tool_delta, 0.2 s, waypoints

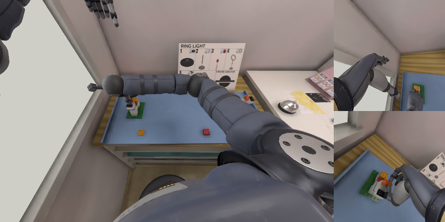R -189 447 405, 2 100 1, 3 -1 100, 4, tips 18 33 106, 18 59 108, 7 45 63, -10 43 56, -22 42 51. L -198 116 493, 0 100 0, 56 0 -83, 96, tips 15 12 123, 21 -106 124, 4 -106 125, -13 -107 122, -28 -104 102. Head -24 53. Camera 1428, 0 80 60, 100 0 0

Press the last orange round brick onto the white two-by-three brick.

R498501502500500500496t501510496i502487492m500500500r500499500l501499500 L500499501
